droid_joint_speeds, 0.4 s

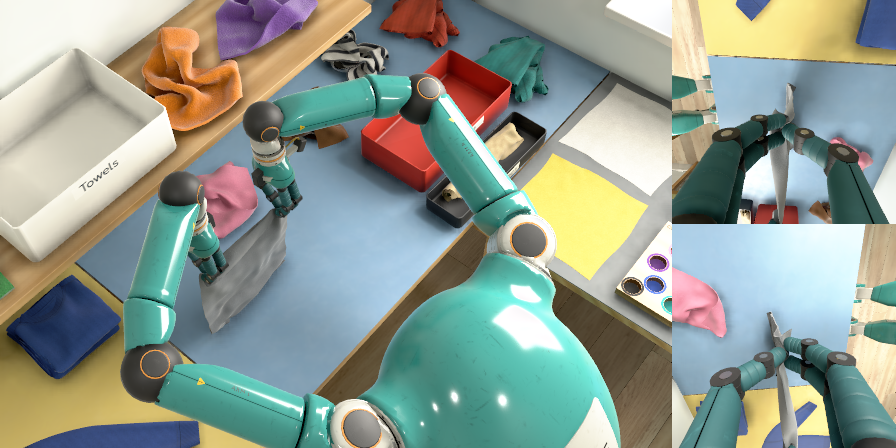R joints 135 50 -79 83 -67 99 65, 526 -60 246, -5 0 -100, -100 0 5, 0, tips 0 -7 144, 12 7 146, -12 7 146. L joints 134 61 -80 89 -68 99 59, 528 137 247, -3 0 -100, 100 0 -3, 0, tips 0 7 143, 12 -6 145, -12 -6 145. Torso joints 356. Base. Camera -251 590 1614, 40 -41 -82, -75 -65 -4

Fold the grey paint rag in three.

[-0.11, 0.12, 0.00, 0.43, 0.01, -0.16, 0.25, 1.00, 0.000, 0.000, 0.000, 0.000, 0.000, 0.000, 0.000, 0.000, 0.000, -0.11, 0.14, 0.01, 0.42, 0.01, -0.16, 0.23, 1.00, 0.000, 0.000, 0.000, 0.000, 0.000, 0.000, 0.000, 0.000, 0.000, 0.000, 0.000, 0.000, 0.000]
